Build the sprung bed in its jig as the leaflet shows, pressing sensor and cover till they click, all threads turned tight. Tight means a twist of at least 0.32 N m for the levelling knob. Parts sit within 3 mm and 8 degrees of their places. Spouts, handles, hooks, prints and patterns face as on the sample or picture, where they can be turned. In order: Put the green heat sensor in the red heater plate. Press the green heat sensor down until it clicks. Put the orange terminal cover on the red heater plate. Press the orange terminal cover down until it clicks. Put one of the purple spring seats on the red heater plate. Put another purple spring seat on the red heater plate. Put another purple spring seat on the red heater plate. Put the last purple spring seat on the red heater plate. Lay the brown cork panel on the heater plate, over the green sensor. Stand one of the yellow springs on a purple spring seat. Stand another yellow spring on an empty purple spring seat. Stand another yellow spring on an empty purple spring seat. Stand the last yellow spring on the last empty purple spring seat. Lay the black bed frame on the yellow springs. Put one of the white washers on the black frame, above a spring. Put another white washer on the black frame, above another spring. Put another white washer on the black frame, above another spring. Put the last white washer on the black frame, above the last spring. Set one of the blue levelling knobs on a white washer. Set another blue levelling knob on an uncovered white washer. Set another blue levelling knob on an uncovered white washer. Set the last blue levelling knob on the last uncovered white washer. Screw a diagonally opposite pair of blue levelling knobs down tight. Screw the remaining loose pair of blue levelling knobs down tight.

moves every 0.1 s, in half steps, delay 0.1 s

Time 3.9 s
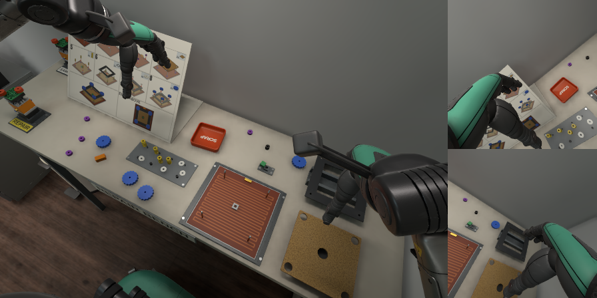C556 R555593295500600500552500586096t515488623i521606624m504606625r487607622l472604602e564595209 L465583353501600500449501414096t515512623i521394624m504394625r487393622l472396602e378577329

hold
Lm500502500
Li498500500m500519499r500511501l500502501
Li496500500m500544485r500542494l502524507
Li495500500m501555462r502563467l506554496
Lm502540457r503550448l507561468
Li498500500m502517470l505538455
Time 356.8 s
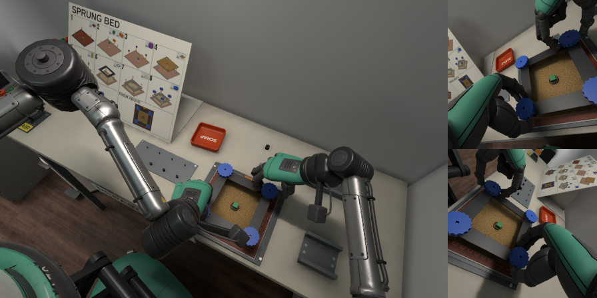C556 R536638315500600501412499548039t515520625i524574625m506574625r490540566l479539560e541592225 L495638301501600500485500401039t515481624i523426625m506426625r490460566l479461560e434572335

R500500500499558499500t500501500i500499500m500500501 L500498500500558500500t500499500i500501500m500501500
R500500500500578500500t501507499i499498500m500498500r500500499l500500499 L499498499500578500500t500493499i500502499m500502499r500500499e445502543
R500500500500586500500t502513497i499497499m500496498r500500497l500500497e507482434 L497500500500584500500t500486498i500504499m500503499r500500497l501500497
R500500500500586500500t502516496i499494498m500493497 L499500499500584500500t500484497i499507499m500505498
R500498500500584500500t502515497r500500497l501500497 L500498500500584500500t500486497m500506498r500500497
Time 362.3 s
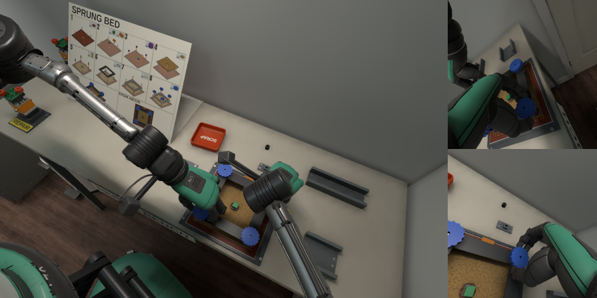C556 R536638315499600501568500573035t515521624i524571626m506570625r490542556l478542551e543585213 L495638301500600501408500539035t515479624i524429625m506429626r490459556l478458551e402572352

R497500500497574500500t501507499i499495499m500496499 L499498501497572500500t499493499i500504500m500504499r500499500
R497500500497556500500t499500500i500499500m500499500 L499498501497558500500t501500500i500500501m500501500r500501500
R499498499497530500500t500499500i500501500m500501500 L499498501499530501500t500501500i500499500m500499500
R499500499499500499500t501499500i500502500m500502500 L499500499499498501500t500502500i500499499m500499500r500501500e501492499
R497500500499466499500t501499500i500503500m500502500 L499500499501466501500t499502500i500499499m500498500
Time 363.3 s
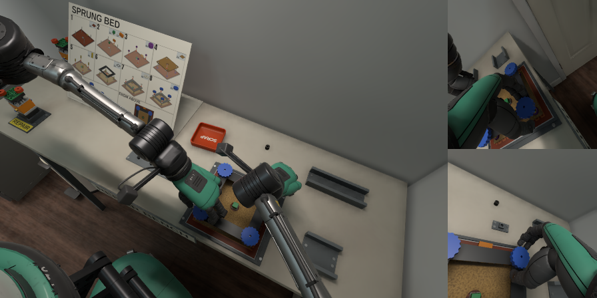C556 R536639315500600500569500572050t515514624i524579626m506579626r490542559l478541553e543585214 L495637301500600500408500540049t515485625i523421625m506421625r490459559l478459553e402571352

R501498501501416501500 L503498500500414500500i500501500r500500502l500500503
R503498500500416500500r500501503l500500502 L503498500500414500500r500500502l500500502
R501500499500416500500r500500502 L501500499500414500500
R500498500501416501500r500500502 L500500500501414499500r500500502e568492473
R501498501501414501500l501500501 L500500500503414500500r500500502l500500501
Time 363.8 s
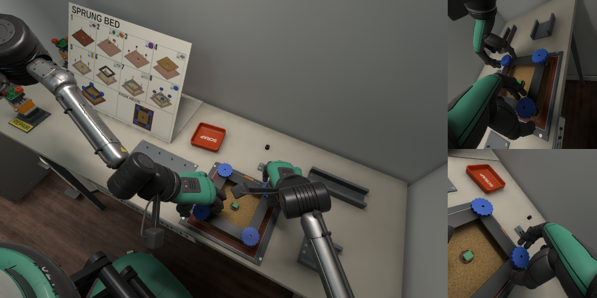C556 R536638315500600500500500600051t515514624i524579626m506580626r490541564l478540558e543586206 L495638301500600499406500466051t515486625i524420625m506420625r490460563l478460558e410571350

R501500501501414501500r500500501 L500498500501414501500r500500502
R500500500500414500500t500501500i500498500m500499500l501499501 L500500500500414503500t500499500l501501501e572506460
R500500500500414500500t500506499i499496499m500497499l500499500 L500502500500414503500t500495500i500502500m500502500l501501500
R499498501500420500500t500504500i500495500m500496500l500499501 L499500499501420501500t500499500i500501500m500501500l501501500
R497500500500438500500t500505500i500495500m500495500e491502558 L497500497501438501500t500495500i500505500m500505500e544510468
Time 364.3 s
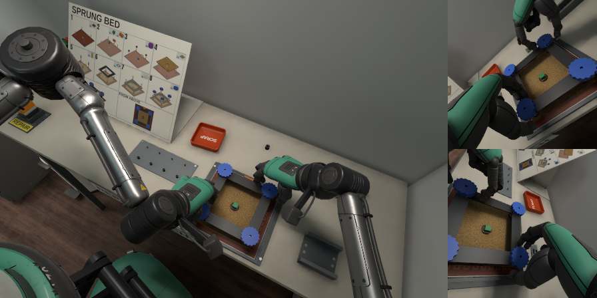C556 R536638315500600500430500571047t515516624i524577626m506579625r490540566l479539559e543591218 L495638301501600500457500409049t515485625i523421625m506421625r490460566l479461559e428571340

R500498500500464500500i500495500m500495500 L499500499500462500500t500495500i500505500m500505500e525484474
R500498500500496500500t500504500i500494500m500495500 L500498500500496500500i500505500m500505500e506470486
R499500499500528500500t500498500i500499500m500495500 L499498499499528501500t500501500i500505500m500505500e486476505
R499500499499558499500m500495500 L499500499499558501500i500505500m500505500
R501498499499578499500t501505499i499497499m500498499l500500499 L499498501500576500500t500499500i500501500m501500500e445502543
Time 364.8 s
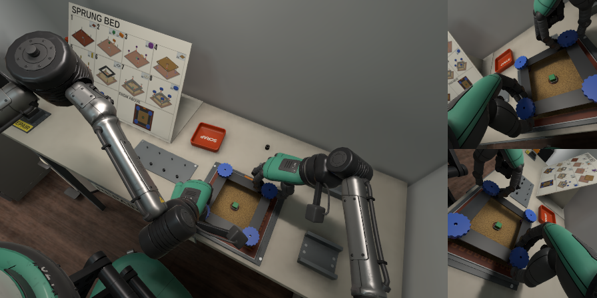C556 R536638315499600500417499555037t514519624i524571626m506572626r490540566l479539560e542591223 L495638301501600500477500403038t515480625i524427625m506427625r490460566l479461559e433569336

R500500500501584499500t501511498i499494498m500496498r500500498l500500498e507482431 L497500500500584500500t500492499i500502499m500501499r500500499
R501500499501586499500t501516497i499492498m500494497r500500497l501500497 L499500499500586500500t500486498i499504499m500504499r500500497l500500498
R500498497501586499500m500494498r500500497l501501497 L501498499500586500500t500485497i499508499m500507498
R499498499501586501500i499492499r500500497 L501498499499584499500r500500497l501500497e429506533
R500498500501586501500t502513498r500500497l501501498 L500498500499584499500t501486497i500510498m500508498r500500497
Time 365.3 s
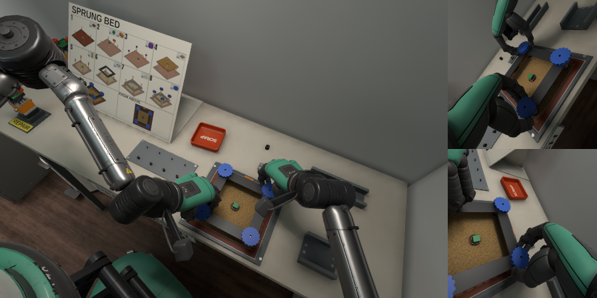C556 R536638315500600500476500597035t514521624i524571625m506571625r490540563l479539557e543587208 L495638301500600500417500444035t515478624i523427625m506429625r491460563l479461558e416569347

R500498500500584500500r500500497l500500498 L499498499499586499500l501499497
R499500499500584500500 L499498499500586500500r500500497e451502515
R499498499500586500500r500501497l500500498 L497498497500584500500l500500498
R499498499500584500500e500492547 L497498497497580500500r499500497l500500498
R499498499499580499500i499491498r500501498l500501498 L497498497497578500500
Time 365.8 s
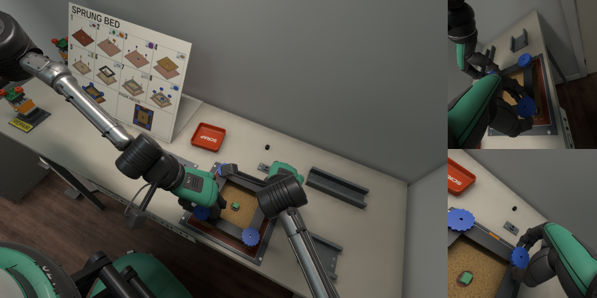C556 R536638315499600500551500586035t514521624i524571626m506571625r490541559l479540554e543585209 L495638301500600501402500518034t515478624i524428626m506429625r491460559l480460554e403570352

R497500500499580499500 L497498497499580501500
R497500500500578500500t501509499i499493499m500495499r500501499 L497498497499578501500t501490498i499507499m500506498r500499499l500499499
R499498499500564500500t500503500i499498500m500498500r499500500 L497498497499566501500t500497500i500502500m500502500r500499500l500499500
R499500499499544499500t500499500i500501500m500501500r500500501l500499501e491494541 L497498497499548501500t500501500i500499500m500499500r500500501l500500501
R499500499499514499500i500502500m500501500 L497498497499516501500t500501500i500499500m500499500
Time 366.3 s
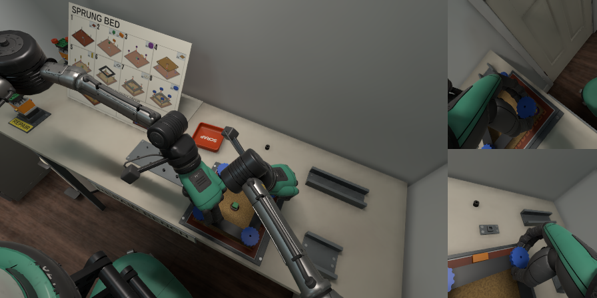C556 R536638315500600501594500534036t515520624i524571626m506571625r490542557l478541552e542584225 L496638301501600500434500575035t515478624i524427626m506429626r490460557l479460552e405580353

R499500499499482501500t500499500i500502500m500502500 L496498498500482500500t500502500i500498500m500498500
R499500499499450501500t500498500i500503500m500503500 L496500498501450501500t500502500i500498500m500498500e476460503
R499498499500428500500t500495500i500507500m500506500r500499501l501500501 L497500497501428501500t500505500i500495500m500494500r500500501l501501501
R499498499501422499500m500506500r500499504l501500504 L499498499500422500500t500505500m500493499r500500503l501501502
R499498499503422500500m500504500r500499504 L500498497500424500500m500495500r500500504l501502503e492464497
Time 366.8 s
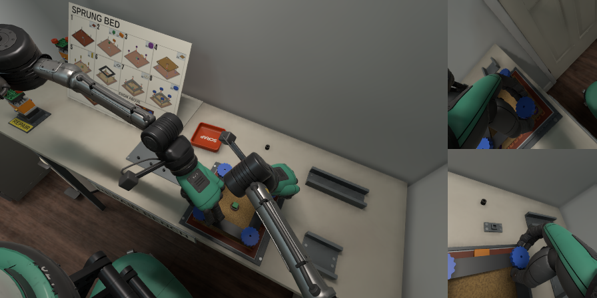C556 R536639315500600500583500555044t514517624i524576626m506576625r490541558l478540553e543583219 L495638301500600500419500559043t515482625i524424626m506424626r490460559l479460553e403575353

R500500500501422501500i500501500m500501500r500500504l500500503 L500500500500422500500m500499500r500501503l500500502e507492496
R500500500500418500500r500500503l500499502 L500500500500418500500m500501500r500500502l500500502
R500498500500416500500l500500502 L501498499500414500500r500500502l500500502
R501498499501414501500r500500502l500500502 L501498499501414499500r500500502
R503496500501414501500 L501498499501414499500r500500502l500500502e565492476
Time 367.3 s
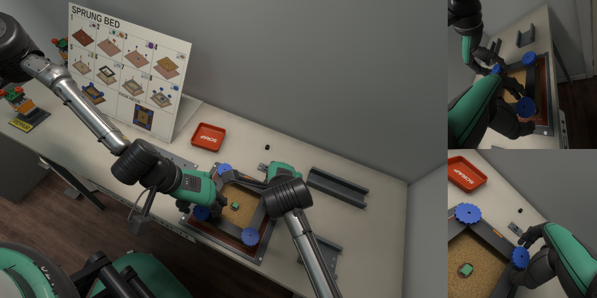C556 R536639315500600499525501597050t515514624i524580626m506579625r490540564l479539558e543585207 L495638301500600499401500490050t515485625i524421626m506420625r490461563l479462557e405570351

R503498500501414501500e501508516 L501500501500414500500
R501498501501416501500 L501500501501414501500r500499501
R500496503501416501500t500501500i500498500m500499500r500500501 L500498500501414501500t500499500i500502500m500501500r500499501l500499501
R497502500501414501500t501503500 L499502499501414501500t501497500e574506456
R500500500501414501500t500501500 L499500499500414503500t500499500
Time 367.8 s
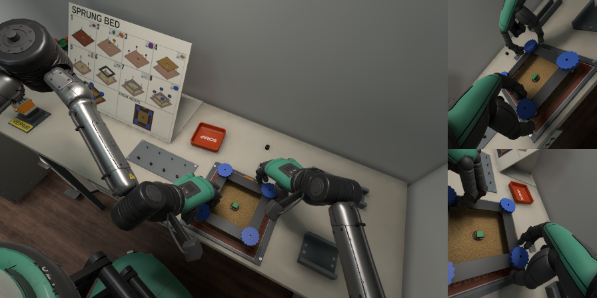C556 R536638315500600500450500587050t515514624i524579626m506579625r490540566l478539559e543588212 L495637301501600500436501423050t515485625i524421626m506421625r490460566l478461559e423570344

R500498500500426500500t500505500i500494500m500495500 L499500499500426503500t500495500i500506500m500505500
R500500500500444500500m500495500 L499500499500444503500t500495500
R499500501501468499500t500504500i500494500m500495500 L499500499501468501500i500506500m500505500
Rt500504500i500493500m500495500 L499500499501488501500t501500500i500507500m500505500
R499498499500498500500t500504500i500493500m500495500 Lt501501500i500504500m500505500
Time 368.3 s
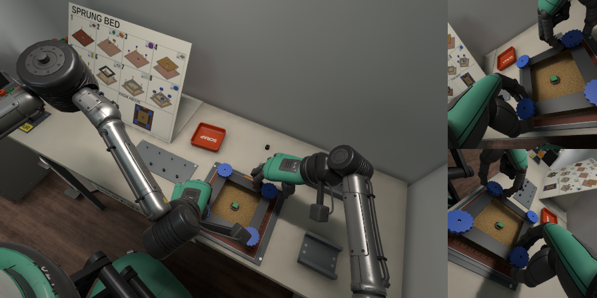C556 R536638315499600501411499545039t515519624i524573626m506574625r490540566l478539559e541591226 L495638301501600500488500401039t514481625i524428626m506426625r490460566l478461560e435573335

Rt501500500i499497499m500499500 Li499501500m500505500
Rt501506499i499496499m500498499r500500499 Lt500498500i499504499m500501500
Rt501512498i499494498m500495498r500500497l501500497 Lt501492499i499507499m500503499r500500499l501500499
Rt501516497i499492498m500493498 Lt501486498i499510498m500505498r500500497l501500497
R501500499500508500500t501514497i499491498r500500497 L499500499500508500500t501484496i499511497m500507497
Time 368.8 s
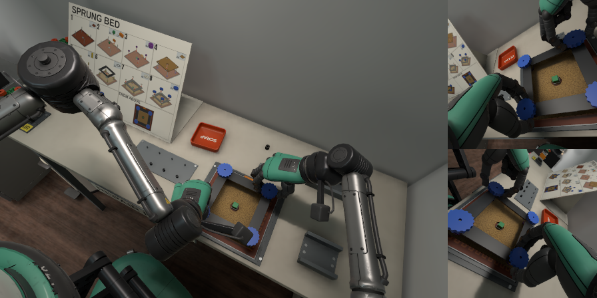C556 R536638315499600500410499545036t515520624i524570626m506571625r491540565l479539559e541591226 L495638301500600500489500401036t515481625i524430626m506430626r490460566l479461560e435573335

R500500500500522500500t501515497i499490498m499492498r499500497l500500498 L499500499499520499500t501485497r500500497l501500497
R500498500499544499500l500500498e509490456 L499498499499544499500t501486497m500506498r500500497l501500498e471482519
R501498499499568499500r500500497l500501498 L499498499500568500500i498510498l500500498
R501498499500582500500 L499498499500582500500r500500497l500500498
R501498499501586499500m500493498r500501497l500501498e504480436 L499498499500586500500l500500498e433490543
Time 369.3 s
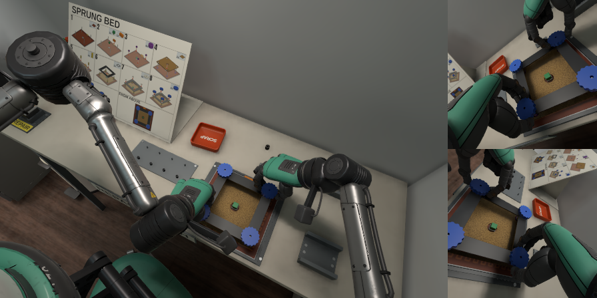C556 R536638315500600499428500569034t515521624i524570626m506571625r490540561l479540555e543589218 L495638301501600500460500408034t515480624i525430626m506430625r491460561l479461555e429570339

R499500499501586499500 L499498499500586500500i498511497r499500497l500499498
R499498499501586499500 L497498500500586500500l500499498
R499498499500586500500r500501498l500501498 L497500500500586500500e427504533
R499500499500586500500 L497500500497586500500r500499499l500499498
R499500499500586500500 L497498500497586500500
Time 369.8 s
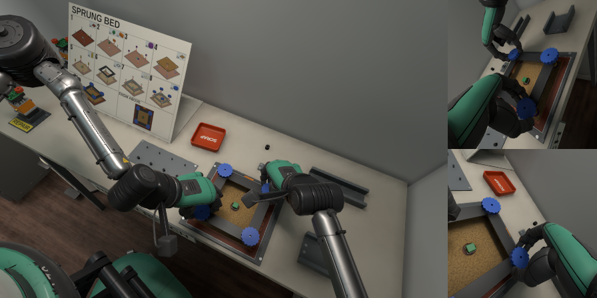C556 R536638315500600500498500600034t515521624i524570626m506571625r490541557l478541552e543585206 L495638301500600500407500463034t516479624i524430626m506430625r490460558l479460552e412570349

R499500499500586500500r500501499e500488524 L497498500499586499500e454504512
R499498499499584499500 L497498500500584500500t499487498r500499499
R499498499499580499500 L497498500500580500500
R499500499499580499500 L497500500499578499500
R499500499499580499500e493494566 L497500503499580499500t500487497m500507498r500498499l500499500
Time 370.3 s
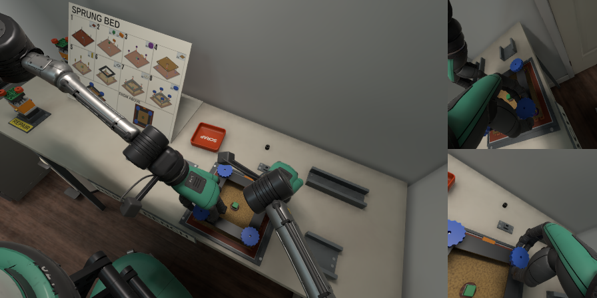C556 R536638315499600501567500574034t515521624i524570626m506571625r490542556l478542551e543583213 L495638301500600501407500537034t515479624i524430626m506430625r490459556l478459551e402572352

R499500499499574499500t501508499i499495499m500496499 L497498503497574500500t500493499i499506499m500504499r500499500
R499500499497558500500t500501500i500499500m500499500 L497498503497560500500t500499500i500501500m500501500r500501500l500501500
R499500499497534500500t500499500i500501500m500501500 L499498501500536500500t500501500i500499500m500499500l500501500
R497500497499502499500t500499500i500502500m500502500 L499500501500502500500t500502500i500499500m500499500
R497498497500468500500t500498500i500502500m500502500 L497500500500468500500t500503500i500499500m500498500
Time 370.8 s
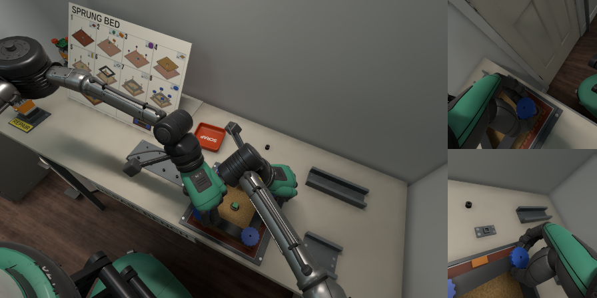C556 R536639315500600500596500527037t515519624i525571626m506572626r490542556l478542551e541582227 L495638301501600500441501581037t515480625i525428626m506428626r490459556l478459551e406582353

R499498499500438500500t500497500i500502500m500502500e509496445 L497498500501440501500t500503500i500498500m500498500e477452502
R500498500500422500500t500494500i499509500m500506500r500498502l500499501 L500498500501424501500t500506500i499492499m500493499r500500503l501501503
R500498500500420500500t500496500i499509499r500498506l500499503 L500498500500420500500t500504500m500493499r500501503
R499500499501420501500i499505499l501497504 L499500499500420500500i499496500m500495500r500501507l501501506e496478498
R500500500501418501500i500500499l501499505 L500500500500418500500m500499500
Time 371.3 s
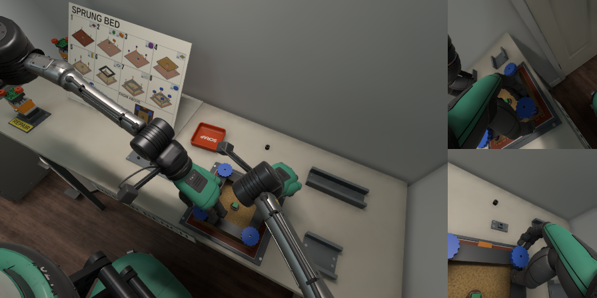C556 R536639315500600499570501571050t515514624i524580626m506578626r490541558l478541552e543582215 L495638301500600500409500541050t514486625i524421625m506421625r490459559l478460553e402571352

R501500501501416501500i500498500r500500502e500500462 L501500499500416500500i500501500l500501504
R501496501503416500500r500500502l500500503 L503498500501414499500m500501500r500500502l500500502
R501496499503414500500r500500502 L503498500501414499500r500500502l500500502
R501500499501414501500r500500502l500500502 L501498499500414500500
R503498500501416501500r500500502 L500498500500414500500e572498469
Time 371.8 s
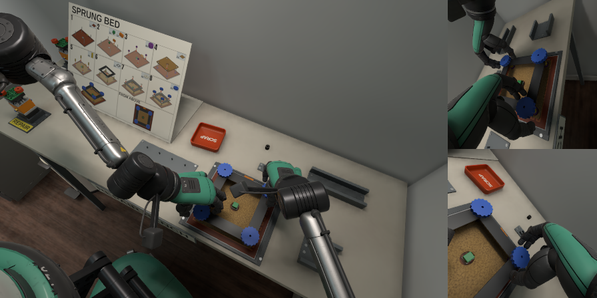C556 R536639315500600499502501600051t515514624i524579625m506580626r490540564l479539558e543584206 L495638301501600500406501467051t514486625i524421625m506420625r490460565l478461559e410570350

R501500501501416501500r500500502 L500500500501414501500r500500501
R501498501501414499500t500501500m500499500 L500500500501414501500t501497500i500503500m500503500e575500458
R499498501501414499500t501505500i500498500m500497499 L499502499500414503500t501495500i500502500m500502500r500499500
R499498501501418501500t500503500m500497500 L499500499500418503500t500499500i500501500m501500500
R500500500500436500500t500505500i500497500m500497500 L499500499501436501500t500498500i500501500m500501500e547510465
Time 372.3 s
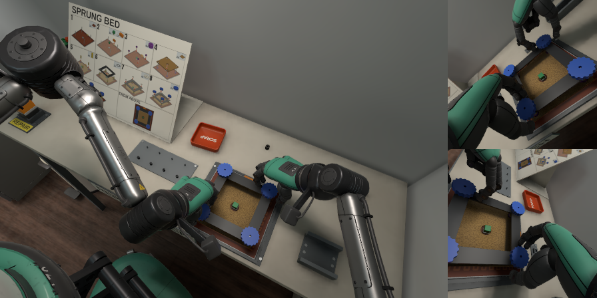C556 R536638315500600500431500573049t515515624i524579625m506578625r490540566l478539559e543589217 L495638301501600499456500410047t515484625i524422625m506422625r490460566l478461559e428571340

R500500500500456500500t500499500i500499500m500500501 L499500499501456501500t500501500e531498474
R499498499500478500500t500499500m500501500e496496523 L499498499500478500500t500500499r500501500
Rm500501500 Lt500500499
L500498500t500499500
Lt500500501
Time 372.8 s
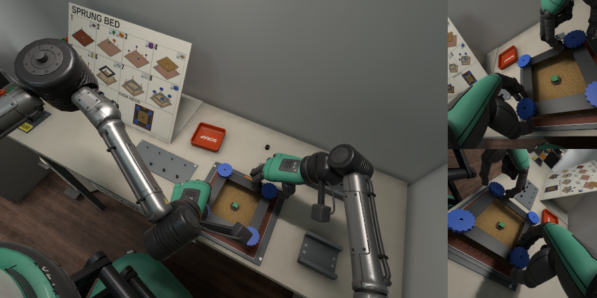C556 R536638315499600501410499544045t515517625i524577625m506577626r490540566l478539559e542589226 L495637301501600500490500401045t515483624i524423625m506423625r490460566l478461559e435571335

L500500500
Rt500501500i500499500m500498500 Lt500499500i500501500m500501500
R501498501t500505500i500495500m500495500 Lt500494500i500505500m500505500
Rm500494500 L501500499
Rt500505500i500495500m500494500 L504500499t500495500i500505500m500504500
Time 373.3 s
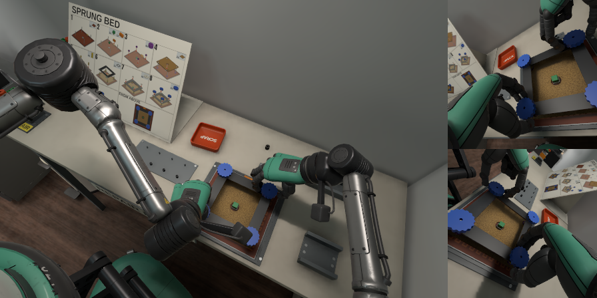C556 R536638315499600500411499545040t515519625i524574625m506574626r490540566l478539559e541589226 L495638301501600500489500401040t515481625i524426625m506426625r490460566l478461559e435572335

Rt500501500i500499500m500499500 L503500500t500501500i500505500m500505500
R501498499500516500500t501513497i499494499m500494498r500500499l501500499 L500500500500516500500t501497499i500501500m500501500
R501498499500538500500t502525493i499489497m500489495r500500497l501500497 L500500500500538500500t502484496i499506498m500506498r500499499l501500499
R500498500500552500500t503532490i498485496m499485494 L499500499500552500500t502471492i499511497m500510496r500500497l501500497
R500498500500554500500t503530490r500500497 L500500500500554500500t502467489i498514496m500513495e462486527
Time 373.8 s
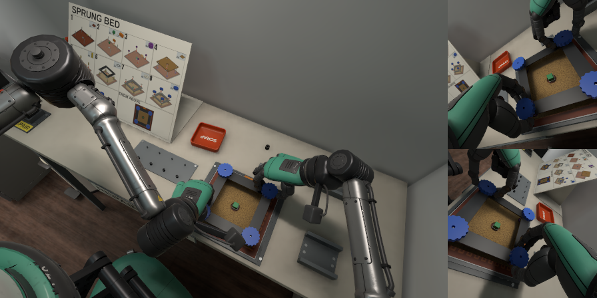C556 R537638315500600500420500560034t514522624i524572625m506571625r490540564l479539557e542589223 L496638301501600500472500404035t515479624i524429625m506429625r490460565l479461559e433571336

R497498500500554500500t504531490i498484496m499485495r500500497l500500498e506486456 L500498500500554500500t502469490r500500497l501500497
R497498500500556500500l500500498 L500498500500556500500t502469490i498515496m500514495r500500497l500500498
R499496501500556500500r500500497l500500498 L499498501500556500500l500500498
R500498500500556500500r500500497l500501498 L499498501500554500500r500500497l500500498
R500498500500556500500 L500500500499554499500e452498525
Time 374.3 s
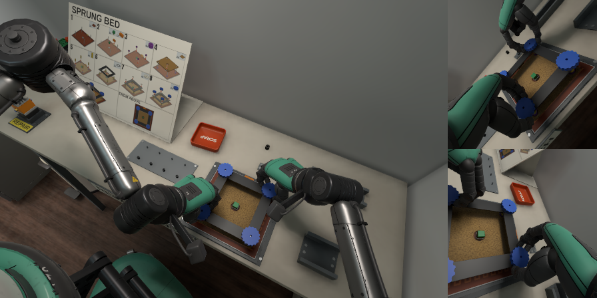C556 R536638315499600500459500591033t515523624i524571625m505571625r491540560l479540554e543587211 L495638301500600500428500430034t515478624i524429625m506429625r491460561l479461555e422569343

R500498500500556500500t503530490i498485496r499501498l500501498e499480479 L500500500499556499500r500499497l500499498
R499498499500556500500t502522494i498489498m501490497r499501498l500501498 L499498501500556500500
R499498501500556500500m501489497 L500498500500554500500
R500500500500556500500r500501499 L500500500500554500500r499499499l500499499
R500498500500556500500t503524493i498487497m500488496r500502499 L500498500499554499500
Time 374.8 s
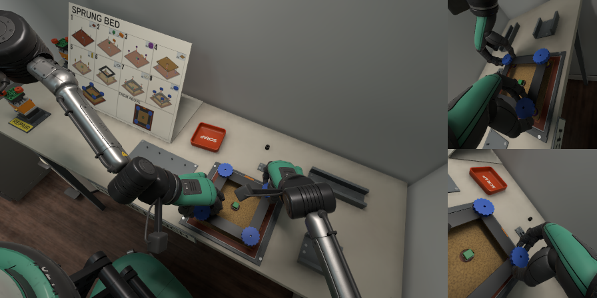C556 R536638315500600500509500600034t514522624i524572625m506571625r490541557l478541552e543583206 L496638300500600500404501474034t515478624i524429625m506429625r491459557l479460552e411569349

R500498500500556500500t503527492i498486496m500486495 L499500501497556500500
R500498500500556500500t504528491i498485496 L499500501499556501500r500499499l500499499
R499498501500556500500t504529491m500485495e499490528 L500500500500556500500e487498504
R499498501500556500500t504530490i498484496m499485494 L500500500500556500500
R499498499500556500500t504531490 L500498500500554500500
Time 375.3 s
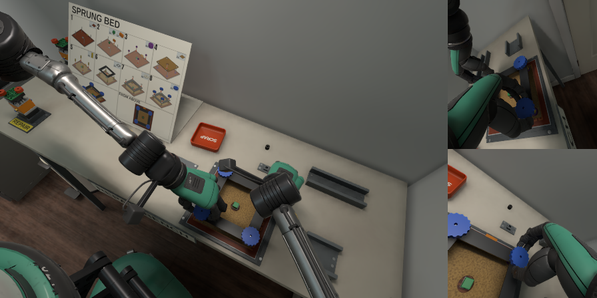C556 R537638315500600501556499583034t514522624i524571625m507571625r490543556l478541551e543581210 L496638301500600500403500524034t515478624i524429625m506429625r490458556l478458551e403570352

R499498499499556501500 L500498500499554499500
R500498500499556501500 L500498500499556499500
R500498500499554499500e492492553 L501498501500558500500
R500498500499554499500 L500498500501558499500
R499498499499554501500 L500498500501556499500
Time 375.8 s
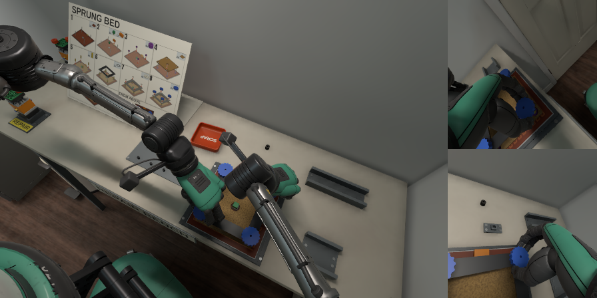C556 R537638315500600501589500545033t515523624i524571625m506571625r490543556l478541551e542581221 L496638301500600500427501568034t516478624i524429625m506429625r490458556l478458551e403577353

R499498499499540501500 L500498500500540500500
R499498499500518500500 L501498499500518500500
R499498499
hold
Rt503528491i498485496m500487495 Lt500472492i499513497m499513496r500499500
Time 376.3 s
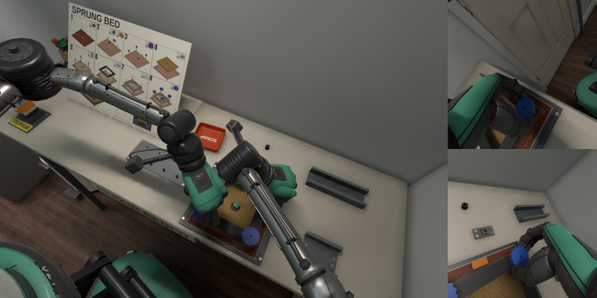C556 R537638315500600501597500523033t515523624i524572625m506571625r490543556l478541551e541581228 L495638301501600499444501583034t516478624i524429625m506429625r490458556l478458551e407583352

Rt501513497i499493498m500494498 Lt500487497i499506499m500506498
Rt500499500i500501500m500500501 Lt500501500i499500500m501500500r500501500
Ri500501500m500501500 Li500499500m500499500r500501500
Rt500499500i500501500m500501500 Lt500501500i500498500m500498500
Rt500498500i500502500m500502499 Lt500501500i500498500m500498500
Rt500497500i500503500m500503500 Lt500503500i500496500m500496500
Rt500493500i500506500m500507500r500500503l500499502 Lt499506500i500494500m500495500r500500503l500502503
Rt500495500i500504500m500505500r500499504l500498505 Lt499504500i500496500r500501503l500501503
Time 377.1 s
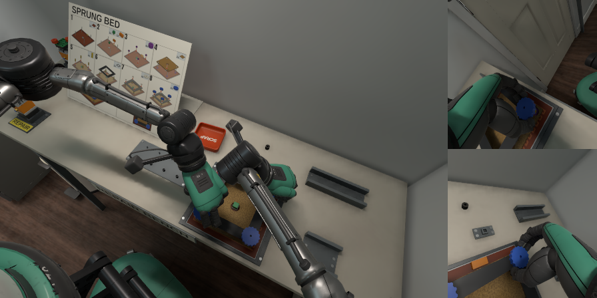C556 R536638315500600500597500523041t515519624i524575625m506574625r490543556l478541551e541581228 L496638301501600500444501583041t516482624i524426625m506426625r490458556l478458551e407583352

Ri500502500r500498507l500499504 Lr500501507l501502505
Rm501500500 Lm500499500l500501503
R500500500500492500500r500501503l501500502 L499500501500492500500i500499500e497488500
R500500500500478500500r500500502 L500500500500480500500r500500502l500500502
R499498499500456500500r500500502l500500502 L499498499500456500500r500500502
